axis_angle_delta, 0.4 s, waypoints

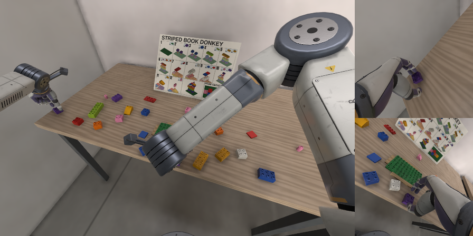R 386 -7 793, 0 -1 -100, 93 -36 0, 37, tips 16 23 123, 24 74 125, 6 75 124, -9 40 65, -21 39 58. L 673 565 793, -1 0 -100, -60 -80 0, 48, tips 15 -15 124, 24 -78 125, 6 -78 125, -10 -40 66, -21 -39 60. Base. Head -2 46. Camera 131 -3 1243, 70 -2 -71, -3 -100 0

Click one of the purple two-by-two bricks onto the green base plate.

right position: 0.1 0.1 0.1; rotation: 1.00 0.05 0.00 0.5; gripper: 4.7; thumb: -0.1 -0.7 0.1; index: 0.0 0.5 0.0; middle: 0.1 0.4 0.1; ring: 0.0 -0.1 0.2; little: 0.0 -0.1 0.1
left position: 0.7 1.8 0.0; rotation: 0.01 -0.44 -0.90 1.1; gripper: 4.8; thumb: 0.0 0.0 0.0; index: 0.0 0.0 0.0; middle: 0.0 0.0 0.0; ring: 0.0 0.1 -0.1; little: 0.0 0.0 0.0
base: 0.0 0.0 0.0
